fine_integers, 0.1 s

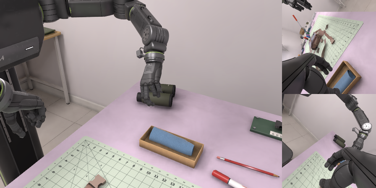R 461 -224 214, 0 0 -100, -6 100 0, 26, tips 13 20 105, 20 58 105, 6 59 105, -8 34 55, -18 32 50. L 602 128 140, 33 5 -94, 0 100 5, 40, tips 12 -13 104, 20 -66 105, 5 -66 105, -9 -33 55, -18 -33 50. Base. Camera 891 -463 560, -42 74 -52, 87 50 0
46056,-22394,21400,988,-31400,-17,2611,1261,2001,10462,1957,5837,10518,579,5907,10545,-806,3377,5536,-1825,3244,4975,60176,12846,13996,156,28003,704,4021,1222,-1296,10441,1983,-6570,10545,527,-6585,10526,-852,-3348,5529,-1805,-3314,4985,0,0,0

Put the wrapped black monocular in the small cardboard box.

46060,-22393,21399,990,-31403,-10,2660,1269,2024,10462,1954,5849,10523,571,5957,10548,-814,3412,5465,-1811,3293,4922,56154,14028,16607,96,28625,220,4048,1232,-1273,10441,1980,-6575,10543,522,-6612,10521,-855,-3350,5527,-1744,-3314,4939,1,-18,-1
